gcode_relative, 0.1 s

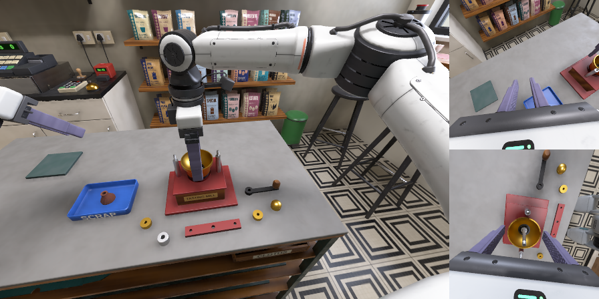R 500 -80 121, 0 0 -100, -98 19 0, 104. L 630 202 199, 51 -35 -79, -57 -82 0, 32. Base. Camera 151 -30 435, 73 -27 -63, -35 -94 0

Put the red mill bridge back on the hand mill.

T1 G91 G1 X0.0 Y0.0 Z9.9
